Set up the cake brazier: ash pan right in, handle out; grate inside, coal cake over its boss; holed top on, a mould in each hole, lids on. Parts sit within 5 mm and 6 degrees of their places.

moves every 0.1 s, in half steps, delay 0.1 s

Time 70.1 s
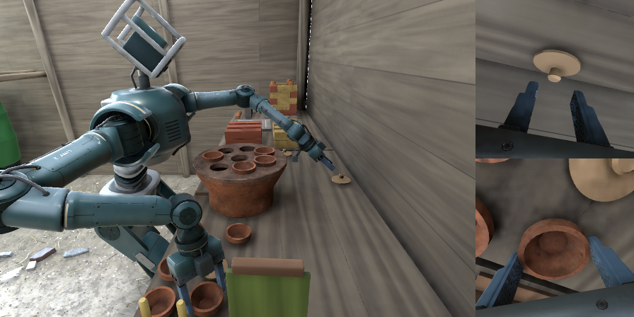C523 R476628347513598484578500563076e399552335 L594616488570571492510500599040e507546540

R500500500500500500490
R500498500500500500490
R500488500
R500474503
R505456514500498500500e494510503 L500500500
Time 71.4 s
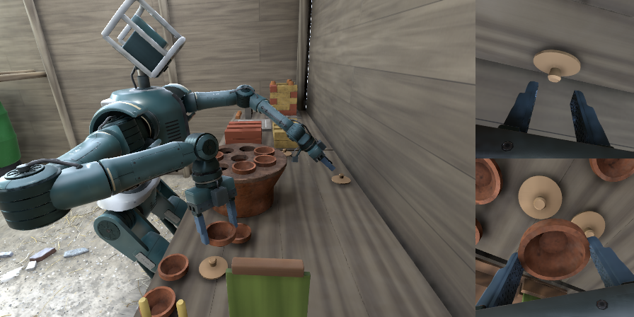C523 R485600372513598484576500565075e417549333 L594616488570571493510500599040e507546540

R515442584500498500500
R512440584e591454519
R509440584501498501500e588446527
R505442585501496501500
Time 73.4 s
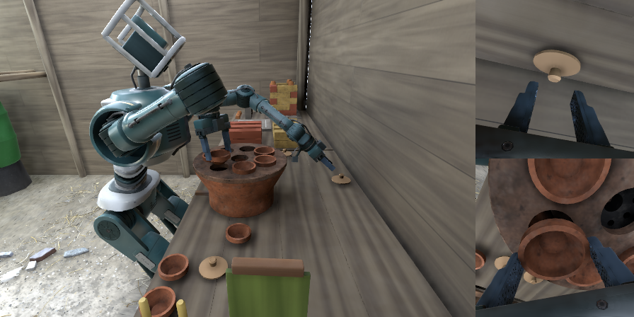C523 R481580442515598485572500569075e481517375 L594616488570571492510500599040e507546540

R500534500
R500532500
R500524500
R499516499500500500512
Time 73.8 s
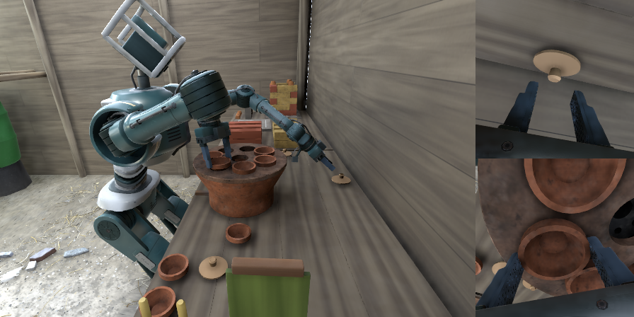C523 R481587442514598485572500569075e482520376 L594616488570571493510500599040e507546540

R500508500
R500504500
hold
hold
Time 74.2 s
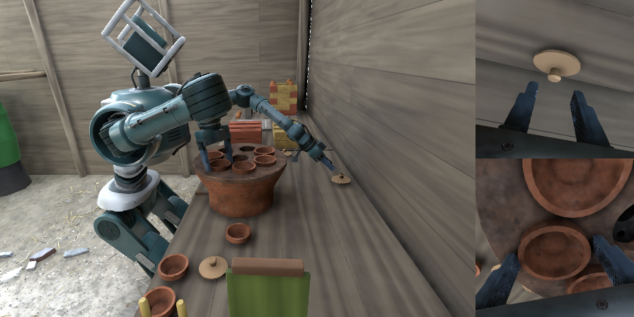C523 R481589442514598485572500569087e483521376 L594616488570571493510500599040e507546540

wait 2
R500492500
R500482500
R500470500
R500464494
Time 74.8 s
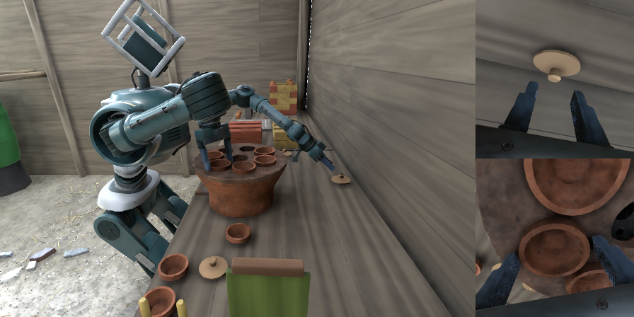C523 R481587442514598485572500569087e483520376 L594616488570571493510500599040e507546540

R503466470503502503500
R504470439507502507506e448508420
R502482417508502509500e429524397
R498494407511502509500e414542392
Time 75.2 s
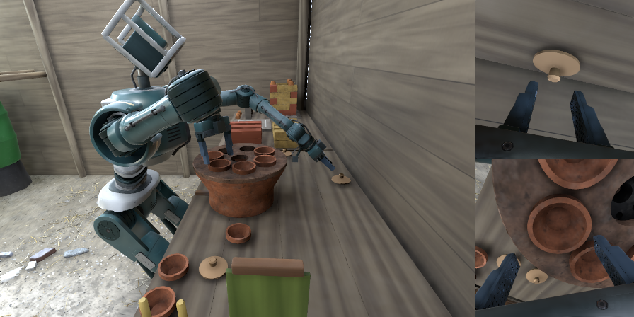C523 R481579435512598487573500569093e476520366 L594616488570571492510500599040e507546540

R494504402511502509500e405552403
R488510402508502509500e397552413
R481520406508502509500
R477528410510504510500
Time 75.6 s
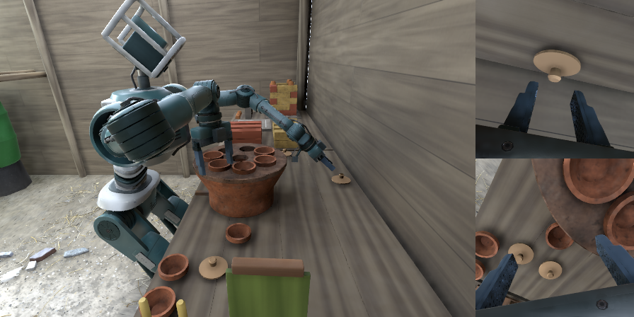C523 R480580414505600495574500568093e456530344 L594616488570571492510500599040e507546540

R472540414510504510500
R469550420510502507500
R465556426510502507500
R462558429508502509500
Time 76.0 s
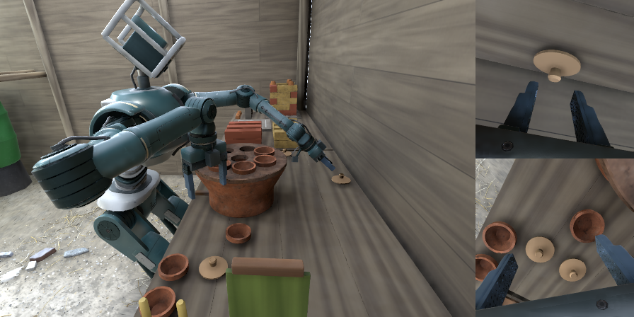C523 R475588395498600502575500566093e431543334 L594616488570571492510500599040e507546540

R457558430508502509500
R453558434510504507500
R451560439510504507500
R451558442510502507500e413522524
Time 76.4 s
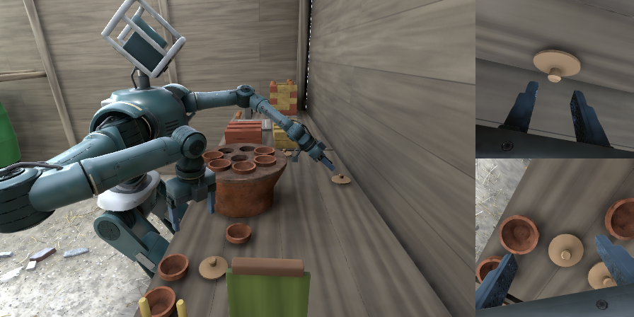C523 R466601380492599510577500564093e406551334 L594616488570571492510500599040e507546540

R457552453507502507500
R466544466505502506500
R481526482
hold
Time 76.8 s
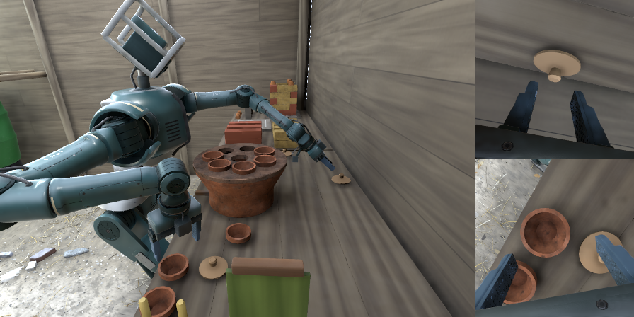C523 R456612369487598516578500563093e391554338 L594616488570571492510500599040e507546540

R500500500
hold
R499502501
R493518504
R486536508
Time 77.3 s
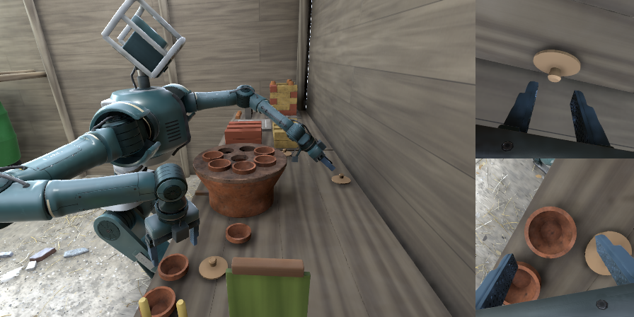C523 R455613369486598516578500563093e390554338 L594616488570571493510500599040e507546540

R483548511
R487550509
R491542508
R494532505500500497460e501504501
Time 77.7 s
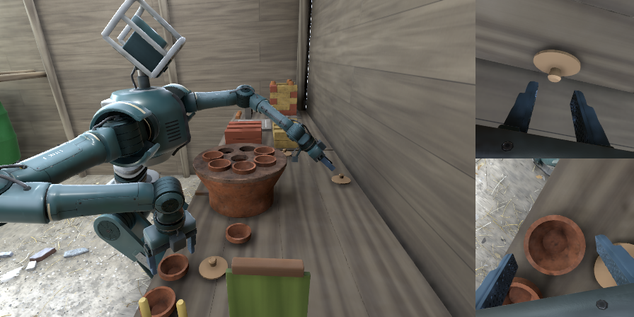C523 R452623370486598516578500563093e390553339 L594616488570571492510500599040e507546540

R497520503500500497460
R499508501500500500460
R500502500500500500460
R500500500500500500490
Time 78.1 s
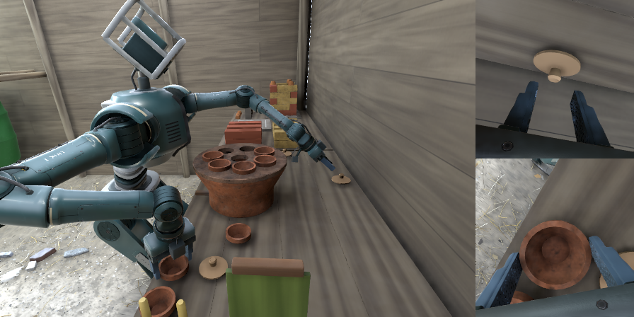C523 R451627371487598516577500563077e390553339 L594616488570571493510500599040e507547540

R500500500500500500490
R500498500500500500490
R500490500
R501476501
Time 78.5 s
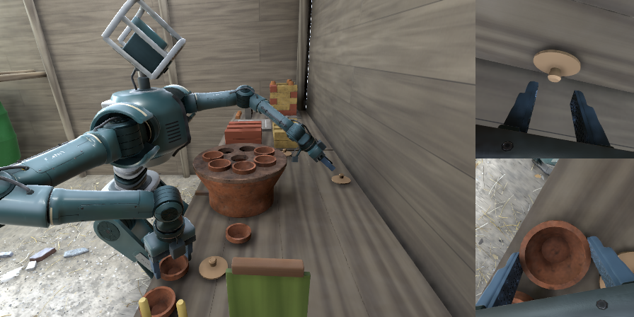C523 R451627371487598516577500563076e390553339 L594616488570571493510500599040e507547540

R511454509
R523436519500502500500
R540428534501506501500
R552426547501508501500
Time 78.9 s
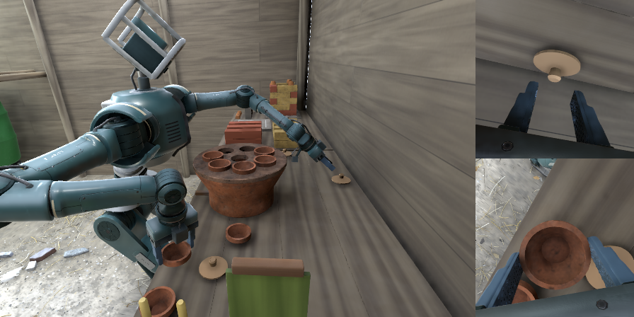C523 R455616374488598516578500562076e391553338 L594616488570571493510500599040e507547540

R559428555500510500500
R557430559500510500500
R556430560500510500500
R554430562500510500500e602468495
